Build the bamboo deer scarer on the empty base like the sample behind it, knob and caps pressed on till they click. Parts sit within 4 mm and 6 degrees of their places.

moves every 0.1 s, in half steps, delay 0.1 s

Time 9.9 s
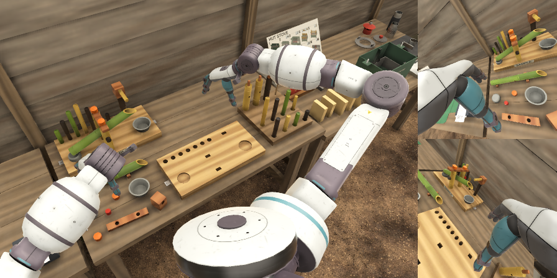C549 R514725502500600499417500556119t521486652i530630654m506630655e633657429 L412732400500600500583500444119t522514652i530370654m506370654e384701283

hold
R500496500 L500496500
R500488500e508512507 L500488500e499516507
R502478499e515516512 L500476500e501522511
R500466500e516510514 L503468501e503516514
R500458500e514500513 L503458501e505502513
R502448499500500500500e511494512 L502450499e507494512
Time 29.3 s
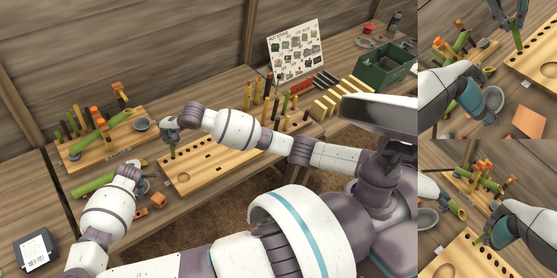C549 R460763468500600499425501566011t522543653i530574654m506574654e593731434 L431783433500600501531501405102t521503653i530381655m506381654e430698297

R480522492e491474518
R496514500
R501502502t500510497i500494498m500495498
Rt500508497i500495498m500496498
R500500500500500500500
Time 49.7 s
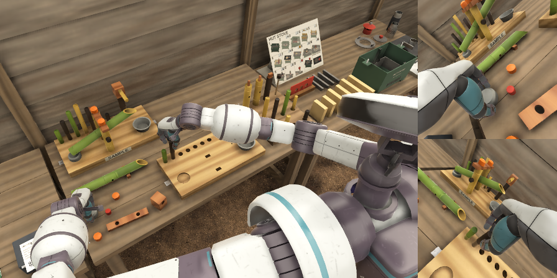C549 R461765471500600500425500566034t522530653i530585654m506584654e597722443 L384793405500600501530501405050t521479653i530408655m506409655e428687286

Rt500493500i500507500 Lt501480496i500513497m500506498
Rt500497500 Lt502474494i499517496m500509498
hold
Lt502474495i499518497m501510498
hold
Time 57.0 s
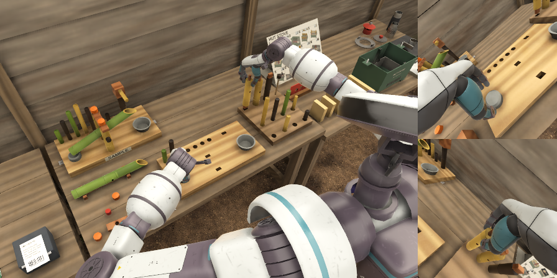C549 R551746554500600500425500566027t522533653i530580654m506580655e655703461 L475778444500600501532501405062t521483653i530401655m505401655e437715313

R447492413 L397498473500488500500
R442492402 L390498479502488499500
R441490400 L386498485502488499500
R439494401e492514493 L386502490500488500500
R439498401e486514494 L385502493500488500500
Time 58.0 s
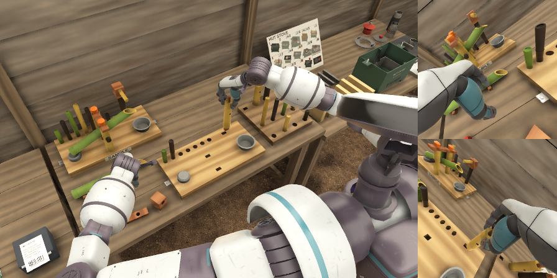C549 R523742508500600500425500566026t522534653i530580654m505580655e651712458 L421778437501600501548500413062t521483653i530401655m505401655e430700301

R441504400 L384502491501492502500
R438506399 L385502493501492502500
R442506406e451516489 L390504492
R450506418e457512491 L396506491500496500500
R464510440 L412504492
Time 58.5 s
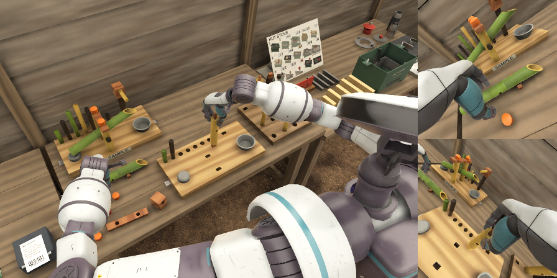C549 R508743483500600500425500566026t522534653i530580654m505580655e640718455 L392779436501600501553501415062t521483653i530401655m505401655e429698304

R478522462 L438506494
R492520484 L463502499
R497510495
hold
hold
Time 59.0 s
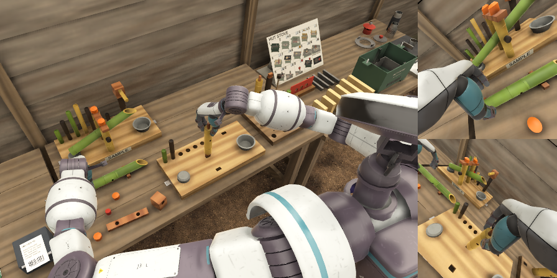C549 R502747474500600500425500566026t522534653i530580654m505580655e635720453 L378779435501600501554501416062t521483653i530401655m505401655e429699307

R500498500
hold
hold
hold
R501504502500502500500
R499508503500504500500t502525493
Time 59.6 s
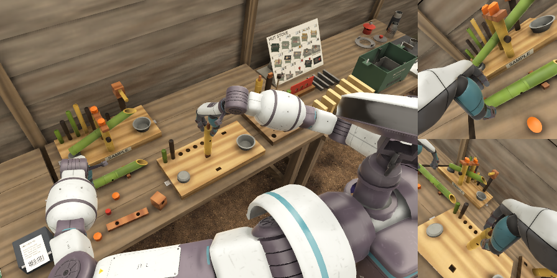C549 R502747474500600500425500566026t522534653i530580654m505580655e635721453 L378779435501600501554501416062t521483653i530401655m505401655e429699307

R498512501500504500500
R498512501
R500510500
hold
hold
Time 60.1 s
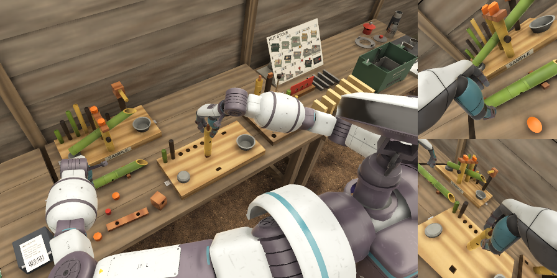C549 R502750474500600500426500567026t521534653i530580654m505580655e635722452 L378779435501600501554501416062t521483653i530401655m505401655e429699307

hold
R500510500
R500522500
R500528500
R500522500
R500512500
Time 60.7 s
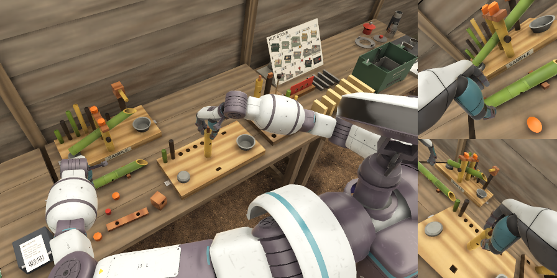C549 R502753474500600500426500567026t521534653i530580654m505580655e635723451 L378779435501600501554501416062t521483653i530401655m505401655e429699307

hold
hold
hold
Rt501513497i500492498m501495499
Rt500499500i500499500m500499500
Ri500501500m500501500
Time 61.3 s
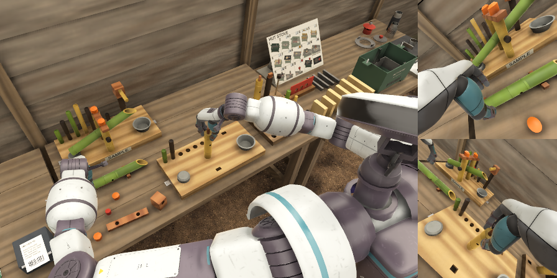C549 R502755474500600500426500567027t521533653i530581655m505580655e636724451 L378779435501600501554501416062t521483653i530401655m505401655e429699307

hold
Rt500501500i500501500m500501500
Rt500499500i500501500m500501500
Rt500496500i500505500m500506500
Rt500492499i500510499m501512499
Rt500491500i500510500m501512500
Rt500495500m501507500
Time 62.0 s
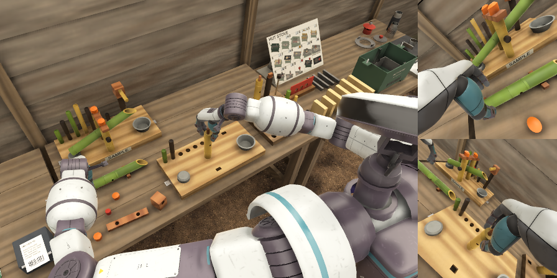C549 R502755474500600500426500567039t521527653i530587654m505587655e636724451 L378779435501600501554501416062t521483653i530401655m505401655e429699307

Rm500502500
hold
R500490500
R500470500
R500448500
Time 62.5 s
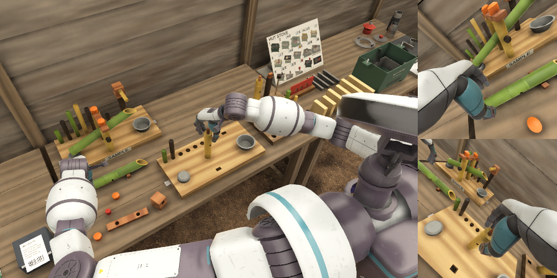C549 R502754474500600500426500567051t521522653i530593655m506594654e636724451 L378779435501600501554501416062t521483653i530401655m505401655e429699307

R500434500e492468520
R500438500
R502452504
R509470513
R524480533500498500500
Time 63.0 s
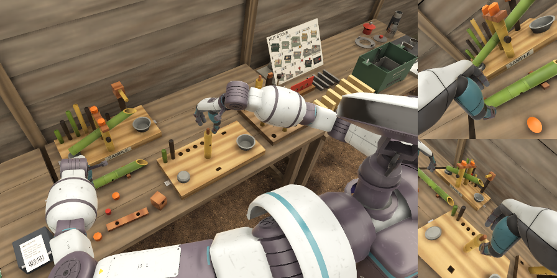C549 R502740474500600500426500567051t521522653i530593655m506594654e634718455 L378779435501600501554501416062t521483653i530401655m505401655e429698307

R540486558500496500500
R554498578500494500500
R564502591500492500500
R568500595500490500500
R568496595500490500500e559472509
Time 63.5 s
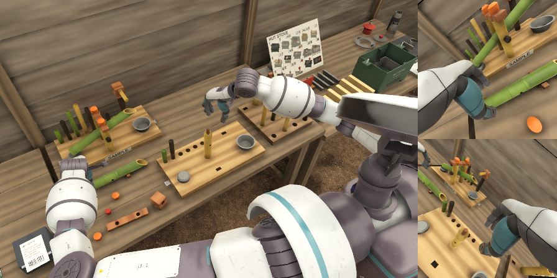C549 R512738489500600500423500564051t521522653i530593655m506594654e644714457 L378779435501600501554501416062t521483653i530401655m505401655e429699307

R566498596500492500500e555472510
R566498596500492500500
R568502595500492500500
R567498598500492500500
R566498596500492500500
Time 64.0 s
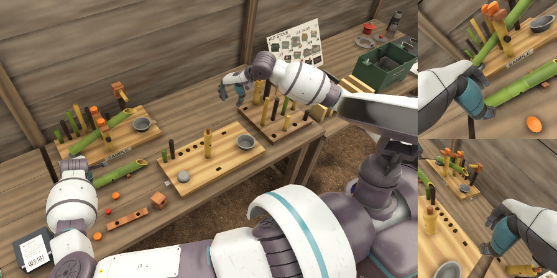C549 R530738513500600500418500558051t521522653i530593655m506594654e656708459 L378779435501600501554501416062t521483653i530401655m505401655e429699307

R568502595500492500500
R568500595501492502500
R568500595501492502500
R566500596500492500500
R566502596500492500500
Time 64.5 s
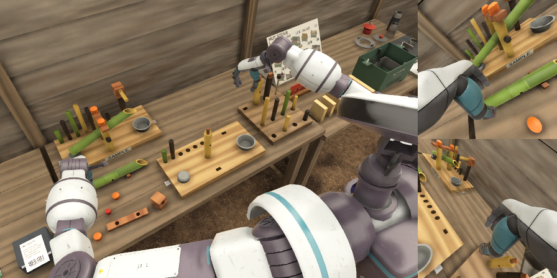C549 R548738539499600500414500551051t521522653i530593655m506594654e661702461 L378779435501600501554501416062t521483653i530401655m505401655e429699307

R566502594502492499500e490470515
R563500589502492499500
R555496579502494499500
R541504560502496499500
R526516536502498499500
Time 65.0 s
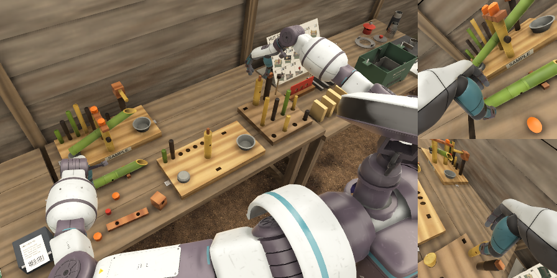C549 R563738560499600500411500545051t521522653i530593655m506594654e657697463 L378779435500600501554501416062t521483653i530401655m505401655e429699307

R511528517
R505538504
R500550500
R500558500
R500562500
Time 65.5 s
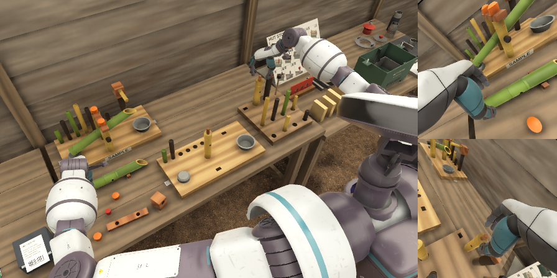C549 R566745565500600500410500544051t521522653i530593655m506594654e654698463 L378779435501600501554501416062t521483653i530401655m505401655e429699307

R498552501
R498534501
R500516500
hold
hold
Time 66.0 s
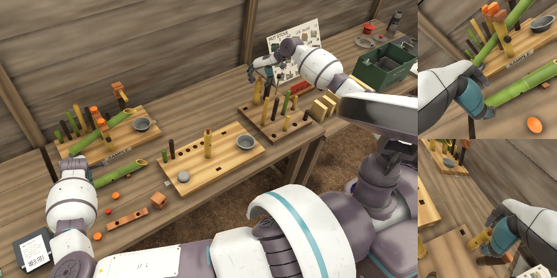C549 R566757565500600500410500544051t521522653i530593655m506594654e652702462 L378779435501600501554501416062t521483653i530401655m505401655e429699307

hold
hold
Rt500504500i500496500m500496500
R500500500t500506500i500495500m500495500
Ri500495500m500495500
Rt500504500i500495500m500495500
